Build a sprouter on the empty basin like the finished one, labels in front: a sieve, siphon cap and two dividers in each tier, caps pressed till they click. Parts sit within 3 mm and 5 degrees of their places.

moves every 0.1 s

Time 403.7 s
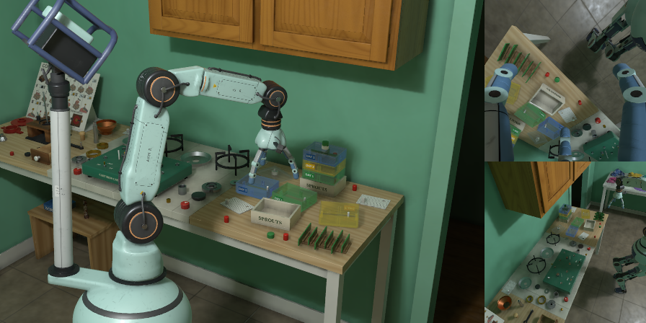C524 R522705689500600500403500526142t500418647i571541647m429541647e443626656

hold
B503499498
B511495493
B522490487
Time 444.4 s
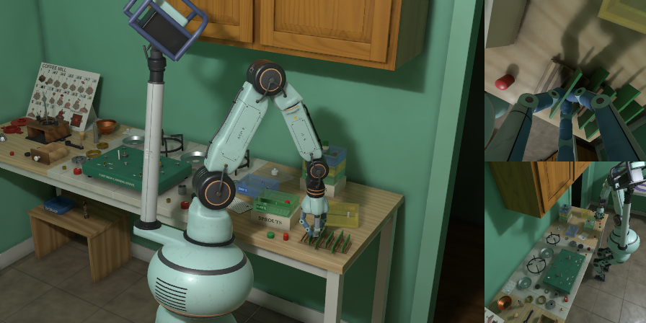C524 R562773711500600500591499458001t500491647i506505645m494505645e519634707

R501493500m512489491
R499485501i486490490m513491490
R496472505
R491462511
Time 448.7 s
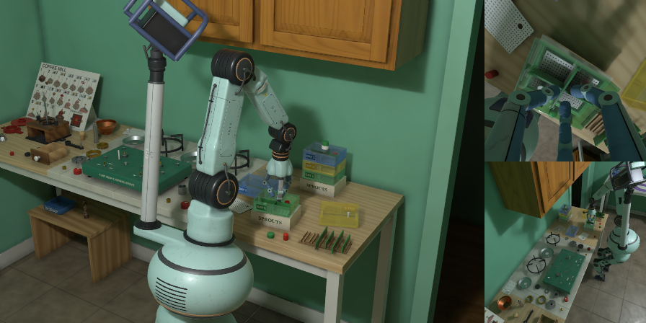C524 R533754747496600504592506460019t500482646i515509646m485509646e493626706

R534480500499496499500t500493500i506503500m494503500
R549487500499495499500t500481500i516509500m484509500
R558496500499493498500t500471500i525514500m475515500
R563503500499492498500t500465500i531518500m469518500
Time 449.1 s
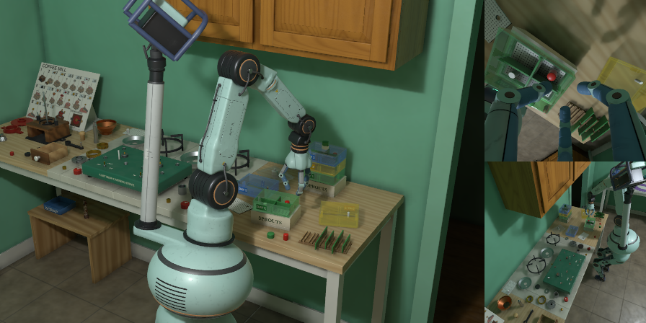C524 R549748747496600503594504466042t500470647i524514647m476514646e500628709

R562509500499493498500t500464500i534519500m466520500
R561521500498493498500t500471500i529517500m471517500
R557531500498493497500
R545529500499495498500t500491499i508505499
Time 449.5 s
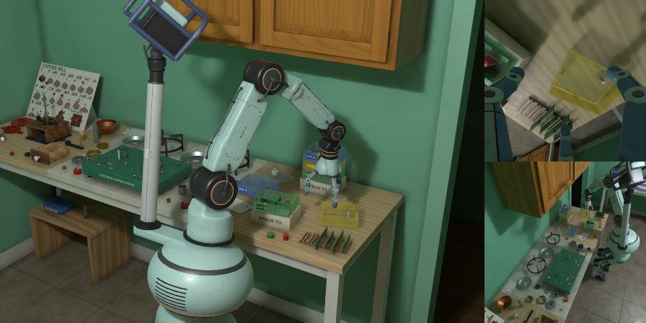C524 R579757747498600500598502478134t500426647i565538647m435538647e520638717

R529520500500497498500
R513511500500498498500
hold
R500500501
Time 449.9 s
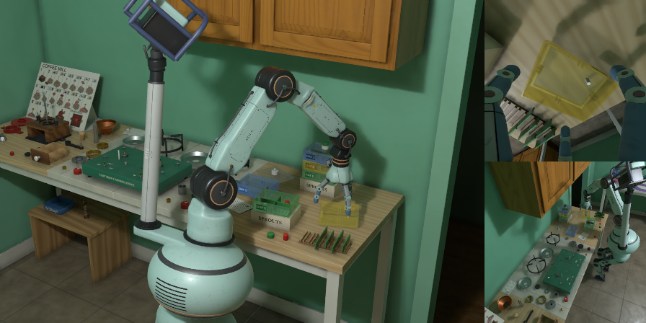C524 R587762747500600499598500481140t500422646i567539647m433539647e527643719

hold
R500501500
R500506500
R500511499501499500500
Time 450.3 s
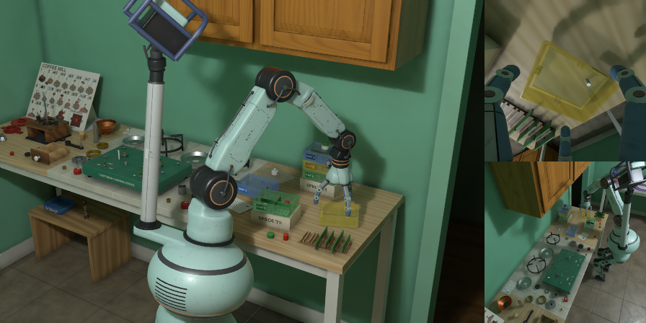C524 R587764747500600500598500482140t500422646i567539647m433539647e527643719

R500512499
R500511500t500507501i495497500m504497500
R500511500t500513501i490494500m510494500
R499511500t500512500i490494500
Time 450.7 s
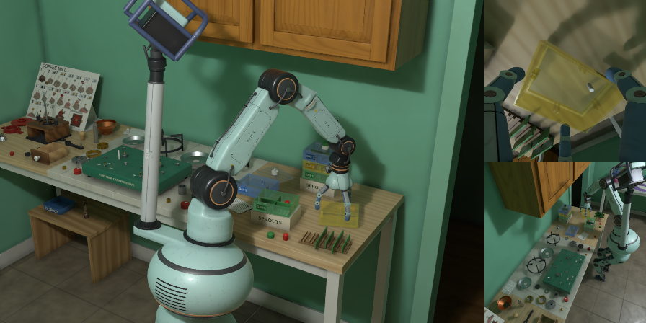C524 R587769747500600500598500482123t500431647i560535647m440535647e529645720

R500507500t500508499i491495499m509495499
Rt500496500i498499500m502499500
Rt500502502i489494502m512494502
Rt500511503i480489502m521489502
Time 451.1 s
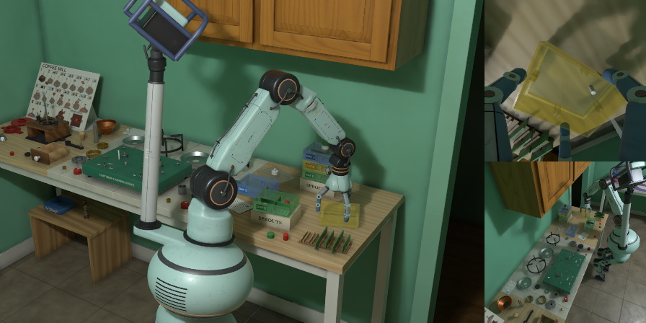C524 R587770747500600500598500482118t500432648i558532647m442532647e530646721

Rt500515502i476487501m524487501
hold
R500499500i477489501m523489501
R500492500
R499483500500499500500
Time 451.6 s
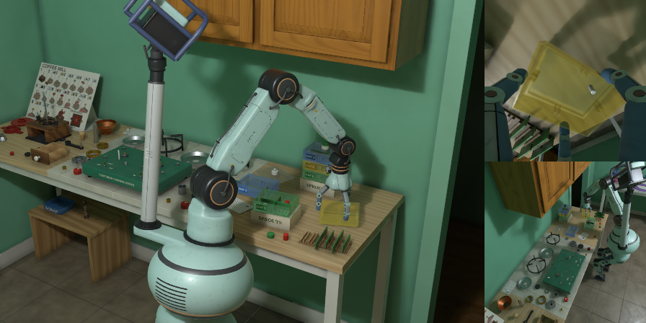C524 R587768747500600500598500482116t500433648i558531647m442532647e530645720

R497468500500496500500
R494456500500491500500
R486451500500479500500
R478452500499467500500
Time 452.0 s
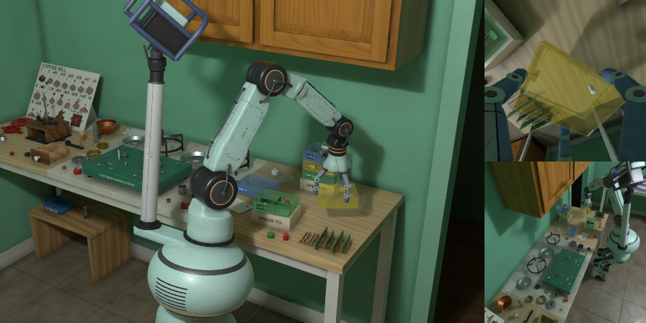C524 R582749747500600501600500506116t500433648i558531647m442532647e520637716

R473458500499459500500
R471466500499456500500
R471480500499455501500i476490501m523490501
R471493500500456501500
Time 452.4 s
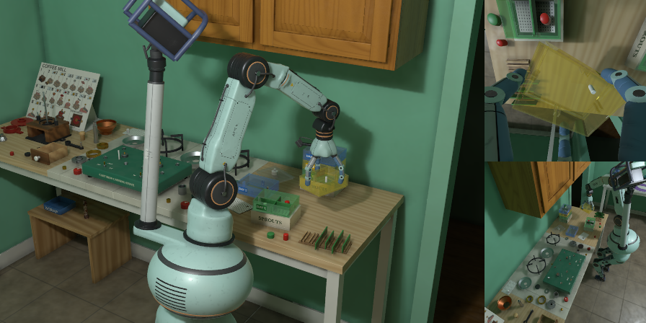C524 R570737747500600500575500566116t500433648i557532647m442532647e506630710

R471498500500455501500
R471499500500454500500
R471500500499454500500
R471500499499456501500
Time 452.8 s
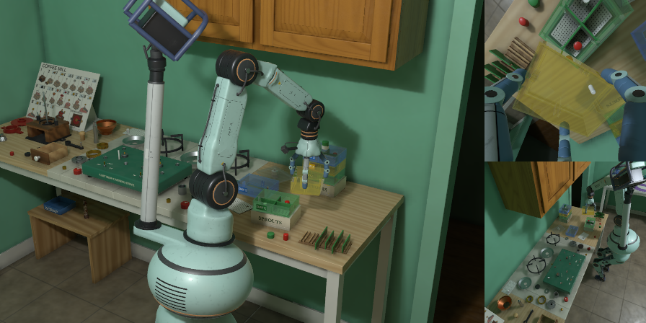C524 R557736747501600499515500599116t500433648i557532647m442532647e497626706

R471500499500456501500
R471500499500454501500
R471500500499454500500
R471500500499455500500
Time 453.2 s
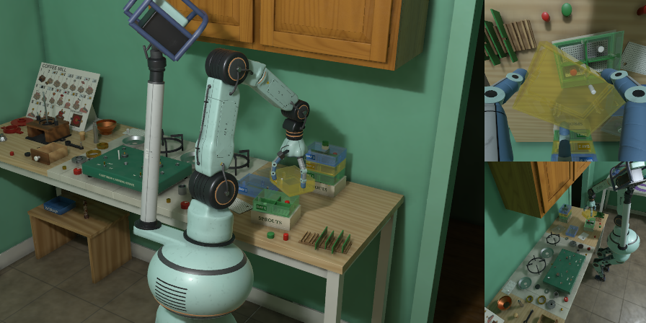C524 R544736746501600499448501586116t500433648i557532647m442532647e490624702

R471500500500456501500
R473500499500458501500m524490501
R479500499500468501500
R486499500500478501500
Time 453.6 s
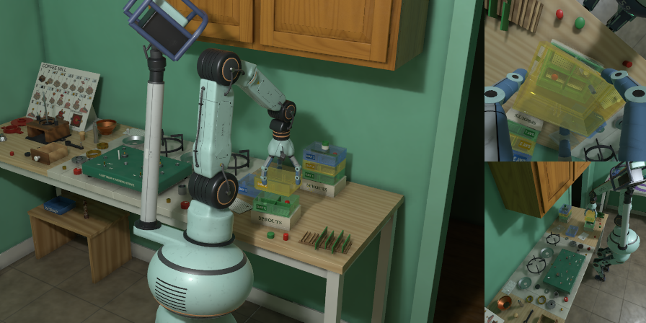C524 R534737746500600499411501546116t500433648i557532647m442532647e484623696

R494500500500489501500
R499500500
hold
R500499500
hold
Ri476491500m525491501
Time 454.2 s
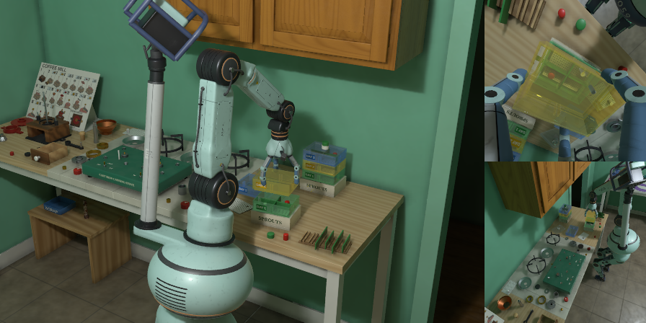C524 R533736746500600499408500540116t500433648i557532647m442532647e483623696

R501505500
R502514501500501500500
R502519501
R501519500
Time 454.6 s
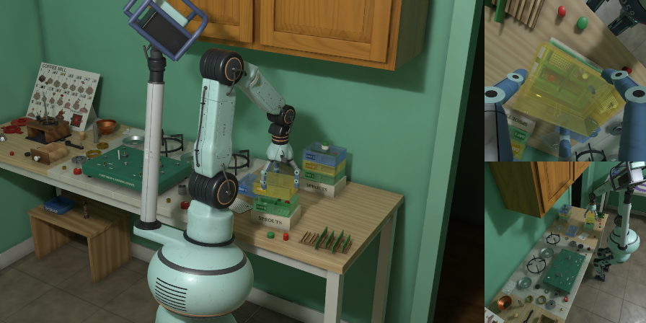C524 R533742746500600499409500541116t500434648i557532647m442532647e486623699

R500515500
R500511500
R500508500
R500507500
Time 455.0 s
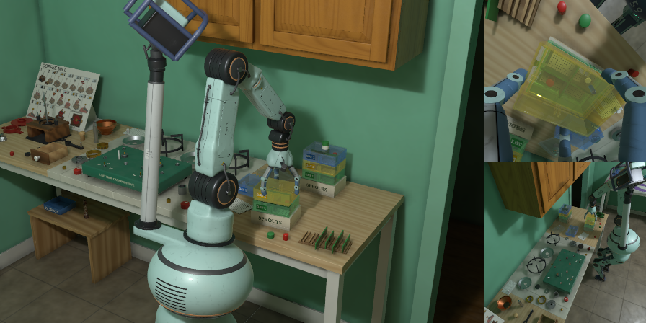C524 R534747746500600499409500541116t500434648i557532647m442532647e489624702

R500506500t500506501i488495501m513495501
Rt500499500i500500501m500500501
Rt500498500i502501500m498501500
Rt500496500i503502500m497502500
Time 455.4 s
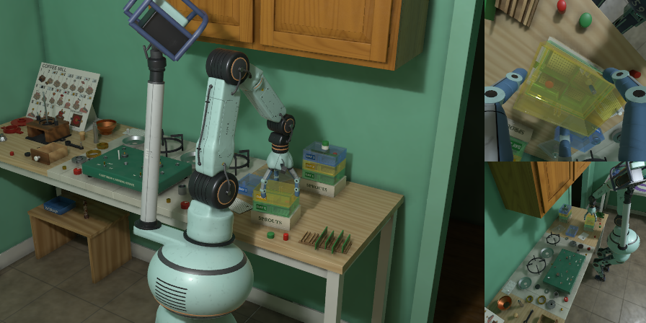C524 R533749746500600499409500541121t500432648i560533647m440534647e490624703

Rt500491500i507504500m493504500
Rt500492499i507505500m493505500
Rt500496499i504503500m496503500
Rt500499499
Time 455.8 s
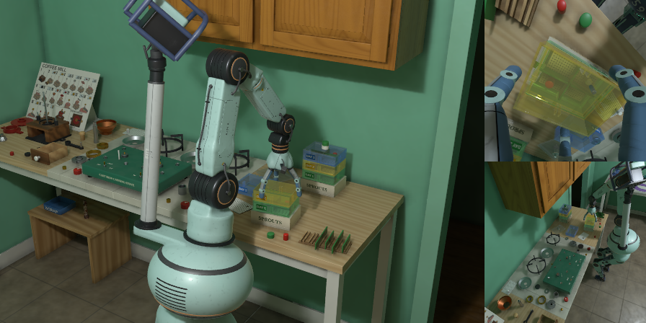C524 R533749746500600499409500541137t500424647i566538647m433538647e490624703

hold
Ri500500499
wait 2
R500491500
R500481501500501501500
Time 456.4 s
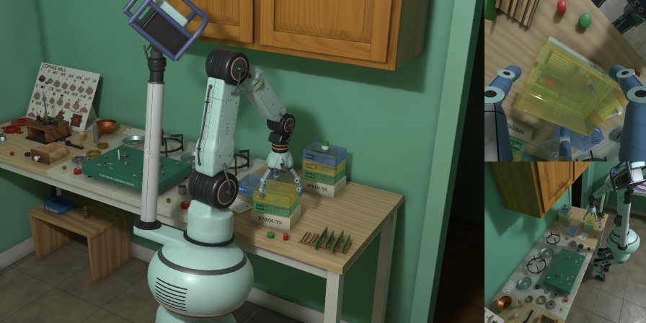C524 R534747746500600499409500541137t500423647i566538646m433538647e489624702

R499468505500504501500
R499460512500507501500t500506500i494497501m504498500
R498465519501511501500t500512500i489494501m509495500
R497478524501514501500i489494500m509495499
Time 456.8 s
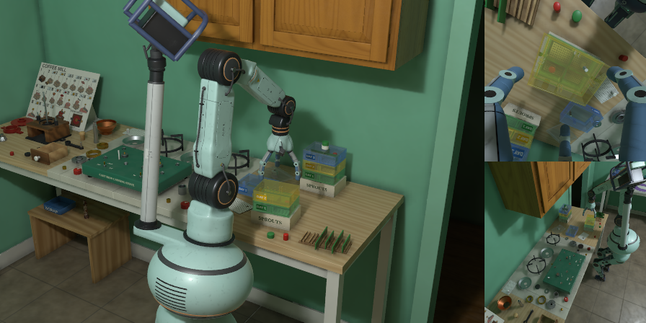C524 R533732751499600500414499550126t500430647i561535647m437536647e484623697

R497490527501515502500t500507499i490495499m509495499
R498498527501516502500t500504500i491495500m509495500
R498500527501516502500t500504500i490494500m510494500
R497500527501516502500t500506500i489494500m511494500
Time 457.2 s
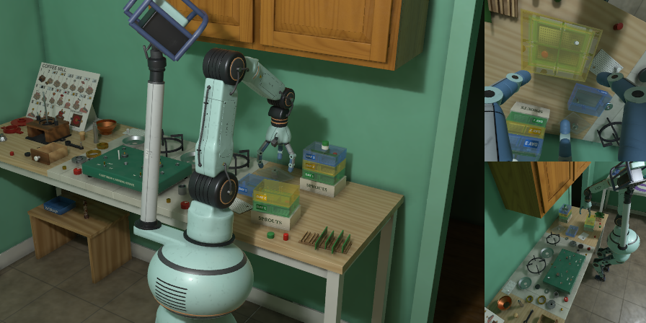C524 R532730763496600502428496569102t500438647i549528647m449529647e488624701

R497500527501516502500t500508500i490494500m510495500
R497500527501516502500t500509500i490494500m510494500
R497501527501516502500t500508500i490494500m510494500
R497501526501515502500t500508500i490494500m510494500
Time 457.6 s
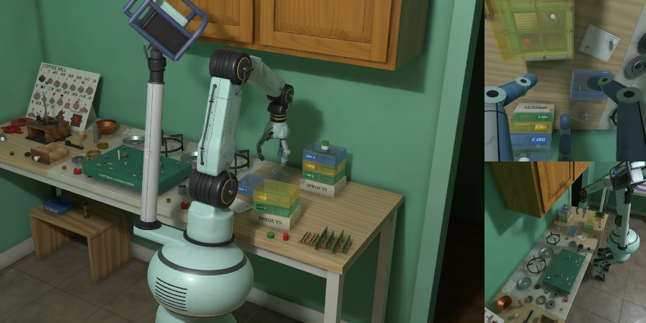C524 R530730775494600503447494585076t500448647i537521647m461522647e492626708

R497500526501515502500t500509500i490494500m511494500
R497500527501516502500t500512500i489494500m511494500
R497500527501516502500t500512500i489494500m511494500
R497500527501516503500t500512500i491495500m511494500
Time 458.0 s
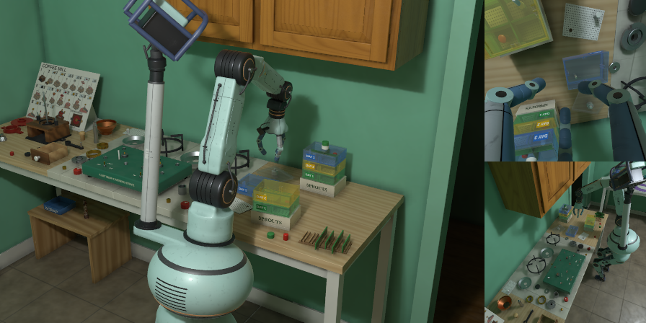C524 R529730787493600506469492595048t500461647i524514647m474515647e496629715

R498500526500515503500t500512500i495497500m505497500
R498501526500515503500t500512500i497498500m505497500
R497508527500516502500t500502499i497498499m503498499
R497516525500515502500t500505498i490494496m510494496
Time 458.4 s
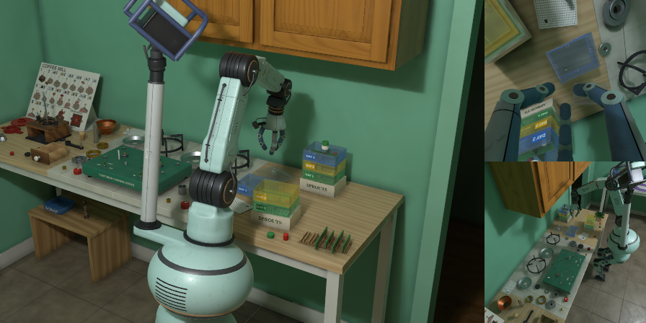C524 R527731798490599507493492599030t500474647i519511647m481511647e499632723

R498519519501511502500t500502499i498499499m503498499
R499519513501508502500t500509498i493496497m508495497
R500512506t500513495i488493493m512493493
Rt500502502i505503502m495503502
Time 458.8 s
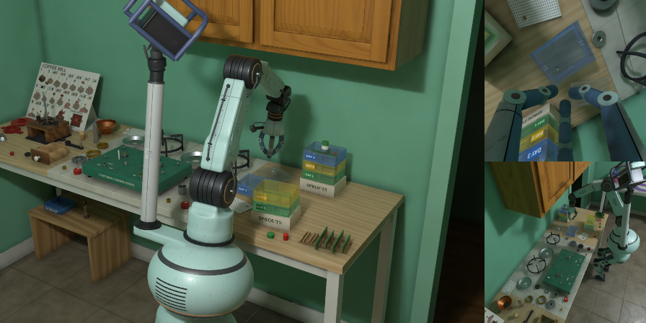C524 R527738804489599508506492600016t500479645i512507644m488507644e501636729

Rt500497503m491505504
Ri510506505
hold
B500501500
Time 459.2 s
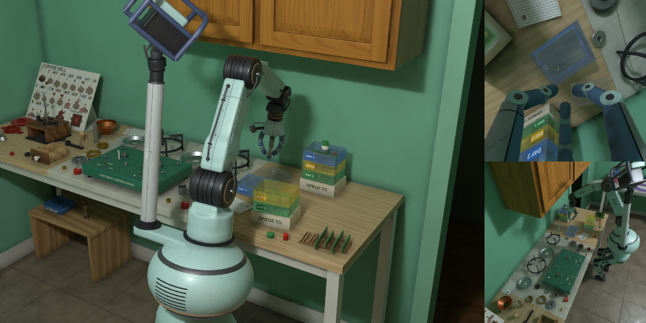C524 R527739804489599509506492599025t500479647i518510646m482510646e501636729

B500503500
B500505500
R499500501 B500507500
B500508500
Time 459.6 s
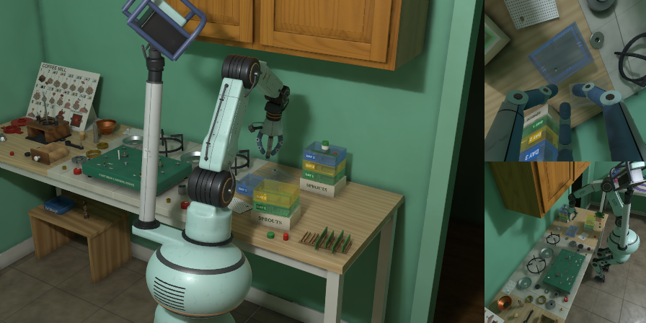C524 R525739806489599509506492599025t500479647i518510647m482510647e500636730

B500510500
B500512500
B500514500
B499516500
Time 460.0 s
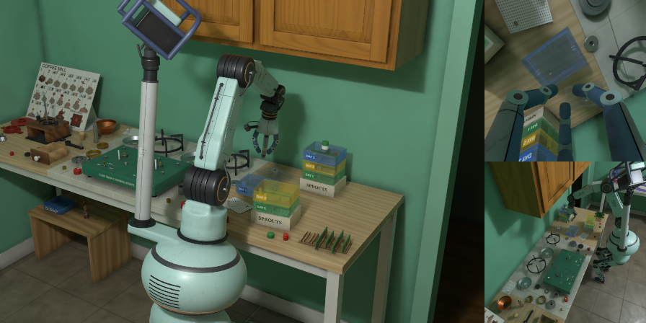C524 R521739808489599509506492599025t500479647i518510647m482510647e495636733

B499518500
B500520500
B500521500
B500523500
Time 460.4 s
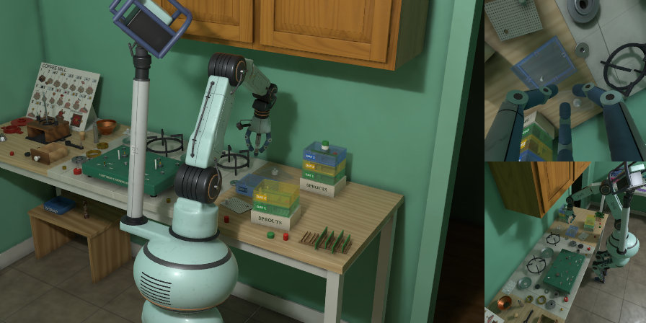C524 R513739813489599509506492599025t500479647i518510647m482510647e488636737

B500524500
B500526500
B500527500
B500528500
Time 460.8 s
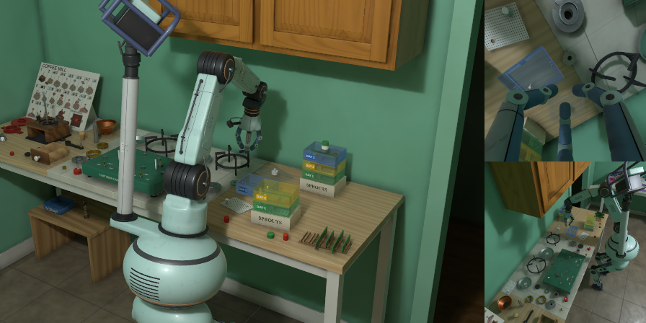C524 R504739819489599509506492599025t500479647i518510647m482510647e479636743

B500530500
B500531500
B500532500
B500534500
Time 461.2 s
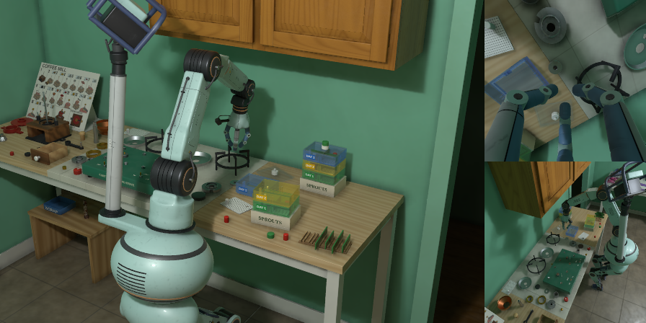C524 R492739826489599509506492599025t500479647i518510647m482510647e467636750

B500534500
B500535500
B500537500
B500537501
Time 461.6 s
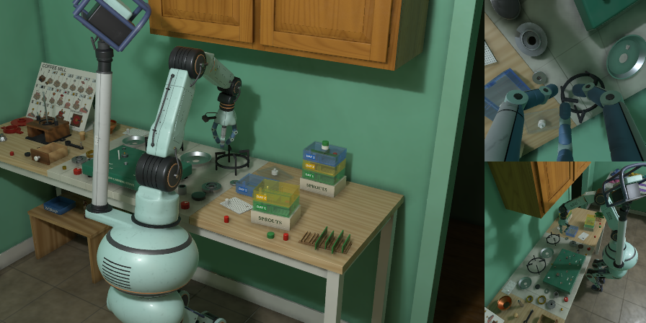C524 R479739834489599509506492599025t500479647i518510647m482510647e454636758

B500538501
B500538500
B500539500
B500540500
